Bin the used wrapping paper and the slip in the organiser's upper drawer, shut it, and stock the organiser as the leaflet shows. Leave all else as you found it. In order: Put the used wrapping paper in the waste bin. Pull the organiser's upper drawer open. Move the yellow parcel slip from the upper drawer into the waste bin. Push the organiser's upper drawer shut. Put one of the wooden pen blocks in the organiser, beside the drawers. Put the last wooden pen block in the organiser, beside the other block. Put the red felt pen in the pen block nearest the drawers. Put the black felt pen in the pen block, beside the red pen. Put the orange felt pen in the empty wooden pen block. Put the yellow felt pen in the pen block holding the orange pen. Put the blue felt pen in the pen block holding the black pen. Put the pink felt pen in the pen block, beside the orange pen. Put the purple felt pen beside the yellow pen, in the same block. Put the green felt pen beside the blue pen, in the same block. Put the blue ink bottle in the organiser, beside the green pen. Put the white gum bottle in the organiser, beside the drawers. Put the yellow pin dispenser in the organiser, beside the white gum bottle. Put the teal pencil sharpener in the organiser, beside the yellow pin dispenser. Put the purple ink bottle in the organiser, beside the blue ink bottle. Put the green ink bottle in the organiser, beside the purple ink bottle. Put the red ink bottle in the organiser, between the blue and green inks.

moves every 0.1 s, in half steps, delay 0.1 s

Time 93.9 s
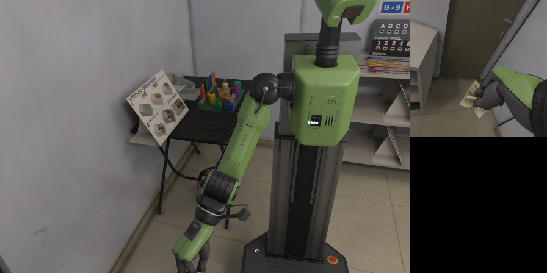C532 R485672364503598482423491437000t514539625i523548625m506549626r490543556e505674447

B520500503
B513500502
B506500500
B501500497
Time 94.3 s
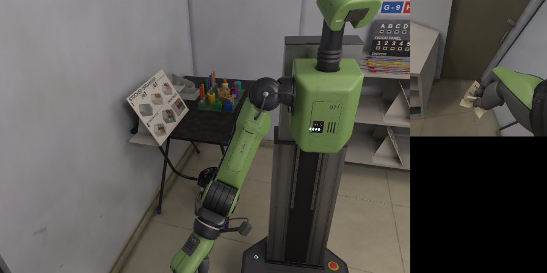C532 R485672356503598483423491437000t514539625i523548625m506549626r490543556e504674438

B500500491
B500500483
B500500476
B500500470
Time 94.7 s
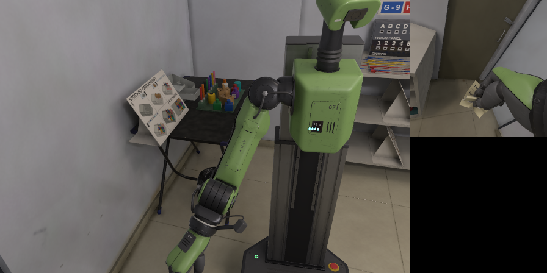C532 R481672359502598482421491439000t514539625i523548625m506549626r490543556e503674439

R499500502500500500500 B500500464
B500500457
B500500451
B500500445
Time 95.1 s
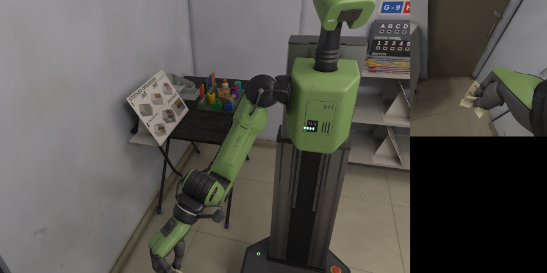C532 R468672371500598482415491448000t514539625i523548625m506549626r490543556e498674448

B500500440
R500500503 B500500435
B500500431
B500500427
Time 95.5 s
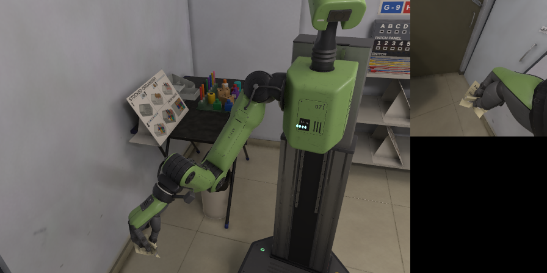C532 R450672394497598483407491464000t514539625i523548625m506549626r490543556e494674463

B500500423
B499500419
B499500417
B500500415
